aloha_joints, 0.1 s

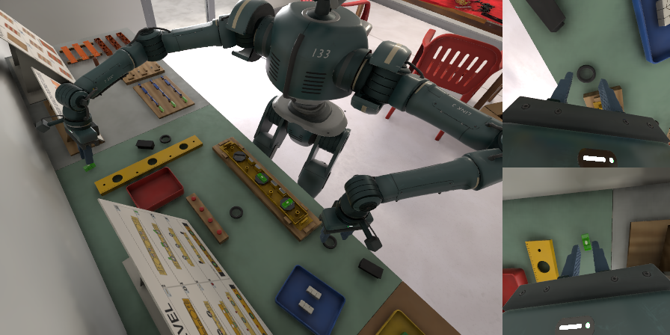R joints 75 51 -77 60 -102 72 15, 606 -434 46, 25 -1 -97, -10 -99 -1, 23. L joints 105 72 -122 122 -95 73 -85, 363 314 45, 0 0 -100, 71 -70 0, 49. Torso joints 368. Base. Camera 763 296 707, -53 -35 -77, -59 80 5
[1.841, 1.253, -2.130, 2.124, -1.658, 1.269, -1.489, 0.44, 1.305, 0.884, -1.352, 1.046, -1.774, 1.249, 0.263, 0.21, 0.368, 0.000, 0.000, 0.000]

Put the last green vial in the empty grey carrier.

[1.841, 1.253, -2.130, 2.124, -1.657, 1.269, -1.490, 0.44, 1.285, 0.862, -1.354, 1.005, -1.774, 1.221, 0.244, 0.21, 0.368, 0.000, 0.000, 0.000]
